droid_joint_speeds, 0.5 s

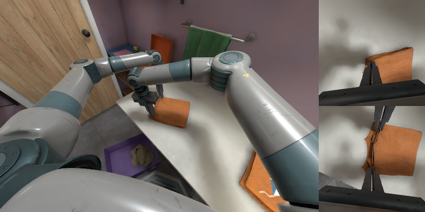R joints 94 -16 -105 82 -84 87 99, 475 182 40, 2 -22 -97, -3 -97 22, 4. L joints 79 36 -83 87 96 -86 -133, 635 176 40, -15 -22 -96, -3 -97 23, 4. Torso joints 629. Base. Head 18 50. Camera 129 26 569, 61 20 -77, 31 -95 0

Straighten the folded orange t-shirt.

[-0.02, -0.04, -0.01, -0.08, -0.01, 0.00, -0.04, 0.95, -0.01, 0.01, 0.00, -0.02, -0.01, 0.00, -0.03, 1.00, 0.000, 0.000, 0.000, 0.000, 0.00, 0.00]
